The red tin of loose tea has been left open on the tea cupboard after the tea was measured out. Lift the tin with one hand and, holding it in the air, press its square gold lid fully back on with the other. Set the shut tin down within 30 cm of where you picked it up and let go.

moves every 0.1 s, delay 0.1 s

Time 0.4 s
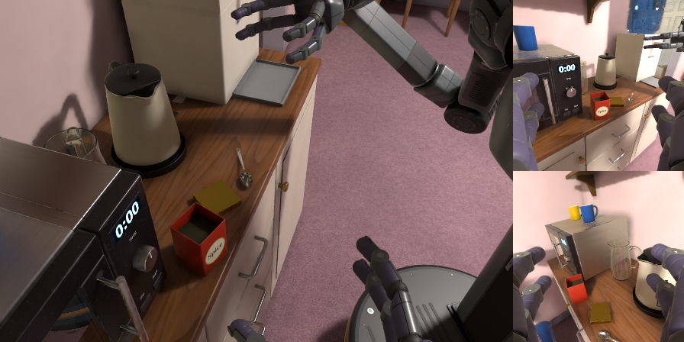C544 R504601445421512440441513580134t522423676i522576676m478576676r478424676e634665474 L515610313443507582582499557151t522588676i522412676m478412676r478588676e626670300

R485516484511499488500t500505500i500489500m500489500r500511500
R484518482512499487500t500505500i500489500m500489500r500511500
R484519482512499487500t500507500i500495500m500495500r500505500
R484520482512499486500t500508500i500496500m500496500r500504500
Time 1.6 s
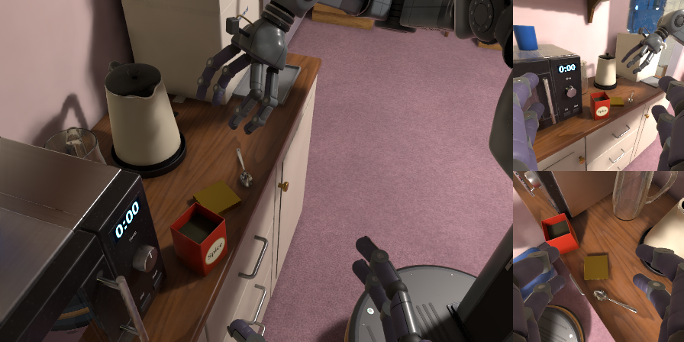C544 R485629423451577460442505581100t522440676i522559676m478559676r478441676e590623517 L515610313443507582582499557151t522588676i522412676m478412676r478588676e626670300

R494512492505499494500e480464505
R495510495504500495500e483484498
R495510495504500495500e482504491
R495511493504499495500e480515486
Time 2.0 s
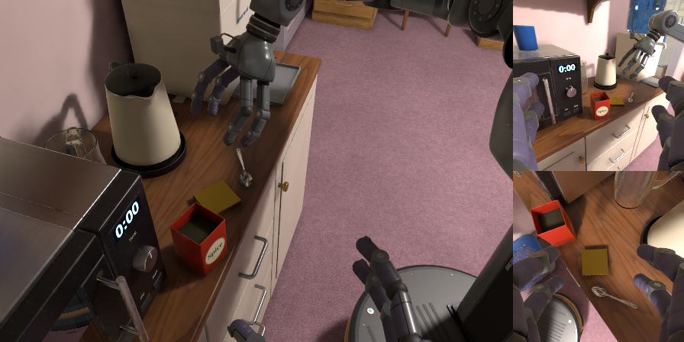C544 R483635421458585467442503582101t522440676i522560676m478560676r478440676e580608519 L515610313443507582582499557151t522588676i522412676m478412676r478588676e626670300

R494514491505499494500
R492522489508499491500
R490529486511499488500
R490535485512499487500
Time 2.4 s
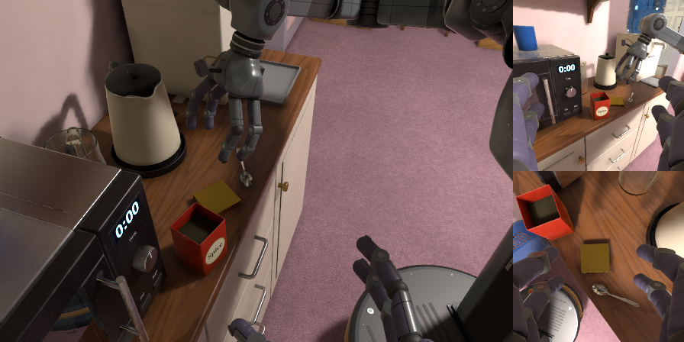C544 R480643418470592475442503581101t522440676i522560676m478560676r478440676e569617510 L515610313443507582582499557151t522588676i522412676m478412676r478588676e626670300

R493538487512499487500
R498541491511499488500
R500539494509500490500
R502530497506500493500
